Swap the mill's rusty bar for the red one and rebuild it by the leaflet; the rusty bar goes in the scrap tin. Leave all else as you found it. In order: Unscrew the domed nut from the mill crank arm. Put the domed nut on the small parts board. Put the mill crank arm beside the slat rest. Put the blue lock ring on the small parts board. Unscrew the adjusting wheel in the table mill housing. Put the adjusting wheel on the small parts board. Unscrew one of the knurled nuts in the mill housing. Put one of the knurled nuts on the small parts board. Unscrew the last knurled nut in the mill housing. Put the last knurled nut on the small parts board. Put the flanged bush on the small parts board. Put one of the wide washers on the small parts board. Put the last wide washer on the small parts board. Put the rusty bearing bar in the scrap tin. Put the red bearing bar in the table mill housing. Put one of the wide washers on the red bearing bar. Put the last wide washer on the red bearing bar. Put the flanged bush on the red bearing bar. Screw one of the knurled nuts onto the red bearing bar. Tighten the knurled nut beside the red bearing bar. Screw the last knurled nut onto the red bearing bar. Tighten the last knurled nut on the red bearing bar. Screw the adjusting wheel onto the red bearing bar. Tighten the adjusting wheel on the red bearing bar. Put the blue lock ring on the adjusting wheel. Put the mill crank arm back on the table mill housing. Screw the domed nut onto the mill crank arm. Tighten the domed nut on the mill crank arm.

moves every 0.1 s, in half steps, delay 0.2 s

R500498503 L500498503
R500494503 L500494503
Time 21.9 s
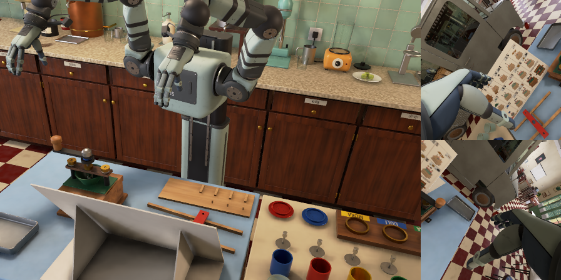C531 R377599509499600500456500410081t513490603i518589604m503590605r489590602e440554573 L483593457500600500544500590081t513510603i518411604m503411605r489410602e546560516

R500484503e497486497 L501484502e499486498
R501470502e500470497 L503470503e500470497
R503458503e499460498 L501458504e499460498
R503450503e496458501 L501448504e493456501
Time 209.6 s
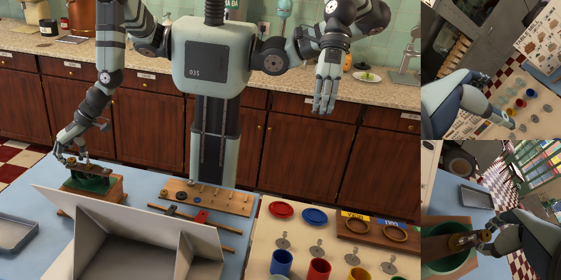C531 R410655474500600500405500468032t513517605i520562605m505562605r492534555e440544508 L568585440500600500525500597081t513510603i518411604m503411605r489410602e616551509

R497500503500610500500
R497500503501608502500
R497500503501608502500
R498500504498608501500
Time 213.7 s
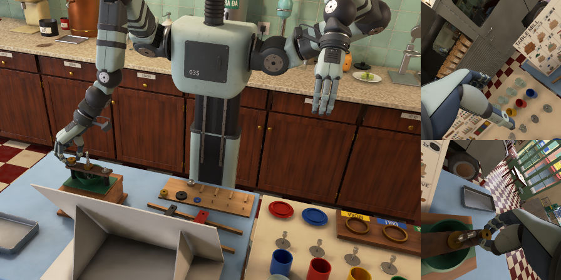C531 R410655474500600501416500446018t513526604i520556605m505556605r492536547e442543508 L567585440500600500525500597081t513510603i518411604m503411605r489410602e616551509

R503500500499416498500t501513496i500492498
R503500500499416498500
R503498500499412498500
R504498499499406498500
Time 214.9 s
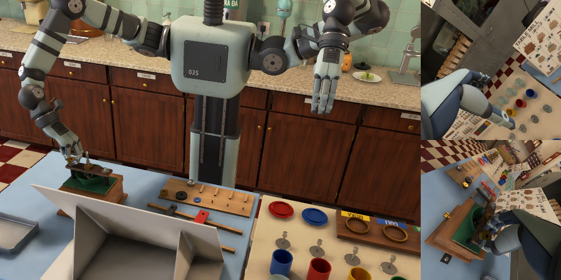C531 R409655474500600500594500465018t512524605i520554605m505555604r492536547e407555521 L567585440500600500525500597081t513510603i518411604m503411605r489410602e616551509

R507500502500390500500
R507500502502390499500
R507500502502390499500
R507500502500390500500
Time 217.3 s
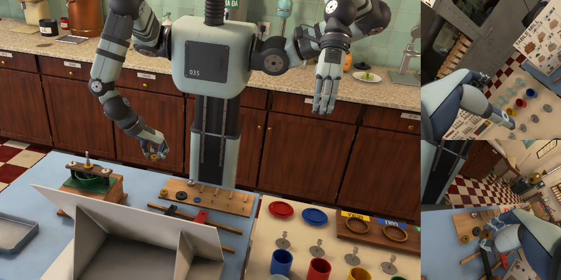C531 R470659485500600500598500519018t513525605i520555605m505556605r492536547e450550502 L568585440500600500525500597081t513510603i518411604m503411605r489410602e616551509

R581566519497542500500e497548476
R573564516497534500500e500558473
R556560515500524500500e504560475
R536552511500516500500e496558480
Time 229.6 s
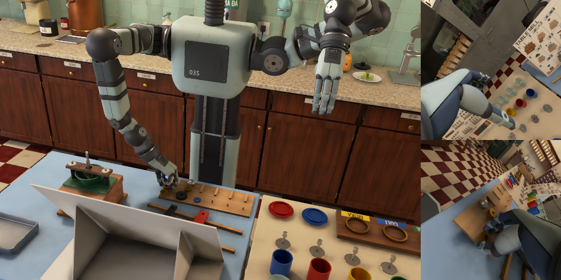C531 R477689492500600500597500474022t513520605i520553606m505555605r492536547e434576495 L567585440500600500525500597081t513510603i518411604m503411605r489410602e616551509

Rt500498500r500498507
Rt500501500
Rt500502500r500500503
R498492501r500500502
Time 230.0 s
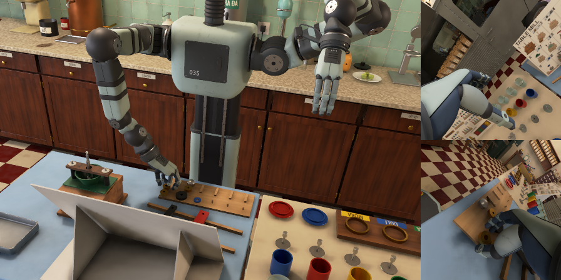C531 R477689492500600500597500474036t512514605i520563606m506563605r492534553e434576495 L567585440500600500525500597081t513510603i518411604m503411605r489410602e616551509

R498480501
R500466503
R500454503
R498450501
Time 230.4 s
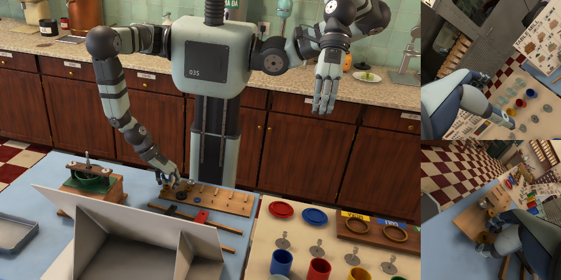C531 R477687492500600500597500474035t513515605i520563606m506563605r492534555e435574495 L567585440500600500525500597081t513510603i518411604m503411605r489410602e616551509

R498452501
R500466503
R500484503
hold
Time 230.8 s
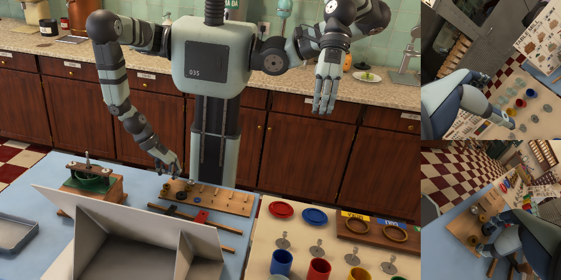C531 R477677492500600500597500474035t513515605i520563606m506563605r492534556e435564498 L567585440500600500525500597081t513510603i518411604m503411605r489410602e616551509

hold
hold
Rt500499500i499501500m500499500
Rt500494501i498508501m499493497
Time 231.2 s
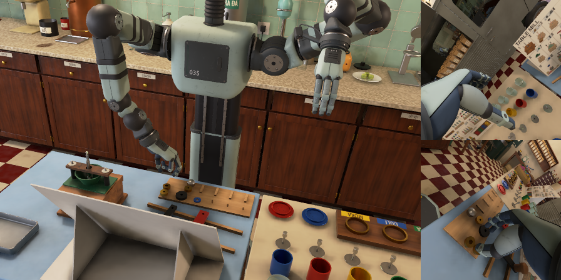C531 R478675492500600500597500474035t513515605i520563606m506563605r492534556e435562499 L567585439500600500525500597081t513510603i518411604m503411605r489410602e616551509

Rt500485501i496517501m499481483
Rt500478499i495522499m499475467
Rt500479498i494518497m500481462
Ri497510497m500491477
Ri498504498m501498491
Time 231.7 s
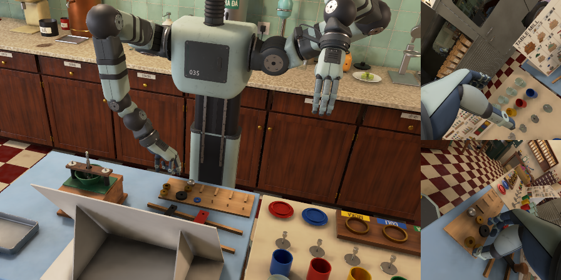C531 R478675492500600500597500474049t512499605i516582606m504540582r492534556e435562499 L567585440500600500525500597081t513510603i518411604m503411605r489410602e616551509

Rm501500496
hold
hold
hold
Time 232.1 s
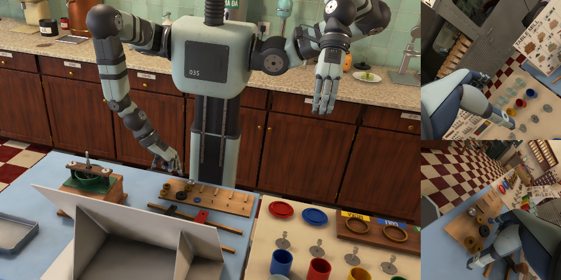C531 R478675492500600500597500474059t512490603i513586605m505536566r492534556e435562499 L567585440500600500525500597081t513510603i518411604m503411605r489410602e616551509

hold
hold
R493480501500506500500t500506501i499498500
R485460498500514500500t500509500i499495499
R463448495500526500500t500512496i499492495
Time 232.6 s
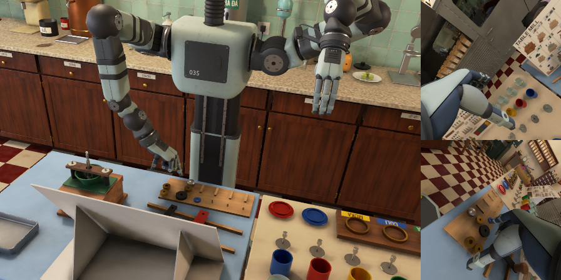C531 R477675492500600501597500474059t512489603i513585605m506536563r492534556e435562499 L567585440500600500525500597081t513510603i518411604m503411605r489410602e616551509

R441444488500542500500t500512490i500491490
R426442482500558500500t500511488i500491487
R419442481500572500500t501510490i501491490
R415444479500584500500t501510494i501491494
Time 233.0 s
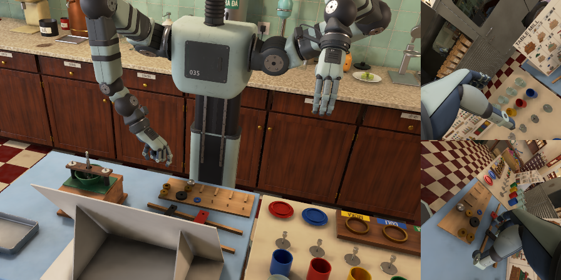C531 R466662489500600500584500445036t513506596i512572597m506536563r492534556e428548510 L567585440500600500525500597081t513510603i518411604m503411605r489410602e616551509

R415446479500592500500t501510497i501490498
R415450479498598501500t500506499i500495500
R414454477500600503500i501495500
R411458477501600502500
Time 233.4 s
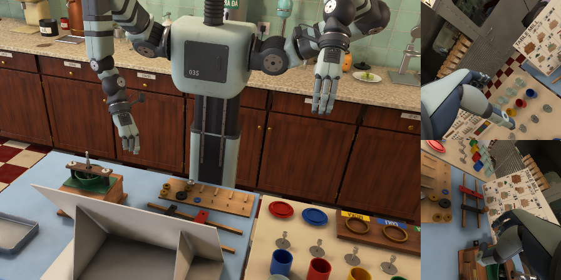C531 R449651484501600500539500408021t514516590i514562591m506536563r492534556e426539520 L567585440500600500525500597081t513510603i518411604m503411605r489410602e616551509

R407464475501598502500
R404472472500594503500t500501500
R403482474500588503500i500499500
R405506477500578500500t501502500
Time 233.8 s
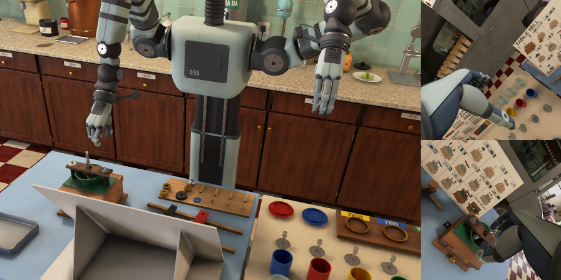C531 R429643479500600501466501406018t513518590i514559591m506536563r492534556e445529523 L568585440500600500525500597081t513510603i518411604m503411605r489410602e616551509

R416532480500566500500t500501500i500497500m500500499
R444552488501550502500i499500500
R472560495501532502500t500501500
R493552501500516503500i500501500
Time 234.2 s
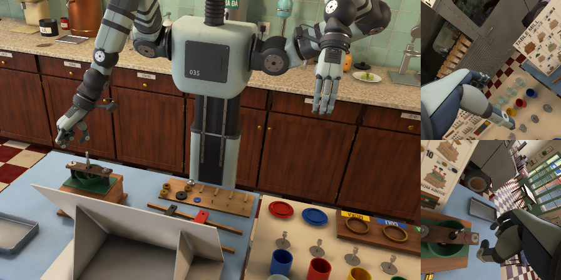C531 R411646474501600500422500438015t514519590i514558591m506537562r492534556e453535515 L567585440500600500525500597081t513510603i518411604m503411605r489410602e616551509

R500540503500508503500
R501530504
R500524503
hold
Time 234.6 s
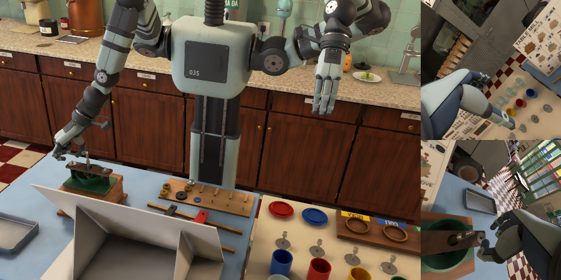C531 R409656473500600500415500448014t514520590i514558591m506536562r492534556e453545505 L568585440500600500525500597081t513510603i518411604m503411605r489410602e616551509

R498504501
R500500503
hold
hold
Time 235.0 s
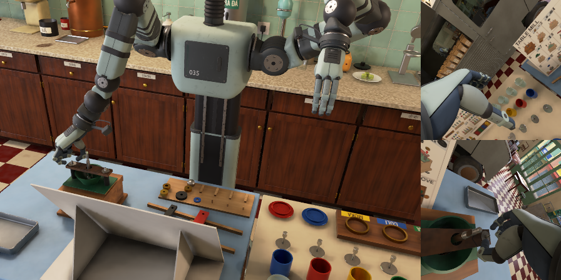C531 R409659473500600500415500448014t514520590i514558591m506536562r492534556e453547503 L567585440500600500525500597081t513510603i518411604m503411605r489410602e616551509

hold
R497506503
R497514503
hold
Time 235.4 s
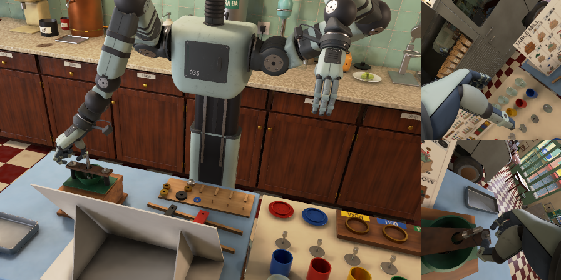C531 R409659473499600500415500447014t514520590i514558591m506536562r492534556e453547503 L568585440500600500525500597081t513510603i518411604m503411605r489410602e616551509

hold
hold
hold
hold
Rt500503500i500497500
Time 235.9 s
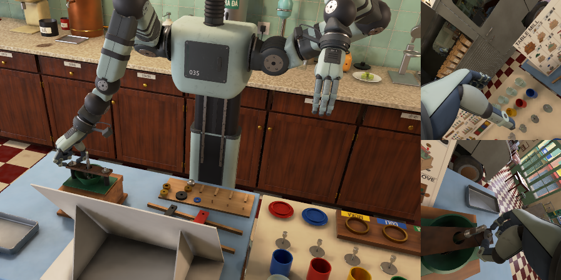C531 R409661473500600500415500447014t514520590i514558591m506536562r492534556e453549502 L567585440500600500525500597081t513510603i518411604m503411605r489410602e616551509

Rt501505500i501495500
hold
Ri500495500
Rt500499500i500496500
Rt500499499i500498499
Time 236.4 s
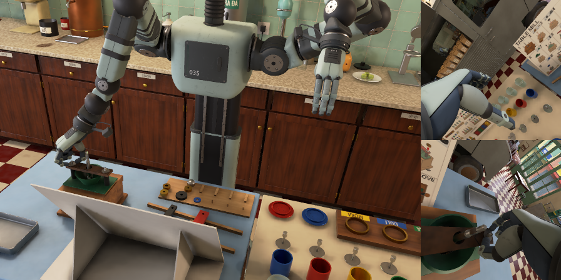C531 R409661473500600500415500447009t515524591i515554591m506536562r492534556e453549502 L567585440500600500525500597081t513510603i518411604m503411605r489410602e616551509

Rt500503498i501497498m500500498r500500498
Rm500500497
Rt500505498i501496498r500500497
Rm500500497
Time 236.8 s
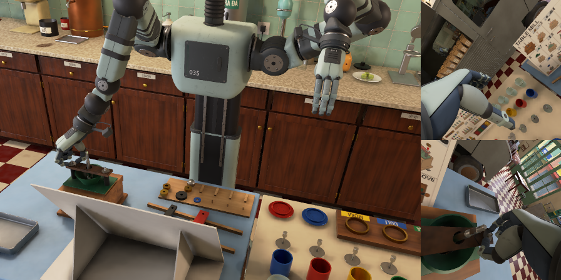C531 R409661473500600500415500447009t515523590i515553591m506536561r492534555e453549502 L567585440500600500525500597081t513510603i518411604m503411605r489410602e616551509

Ri501494498m500500497r500500498
Rr500500498
Rm500500497r500500498
R498496501
R498490501m500500498r500500498
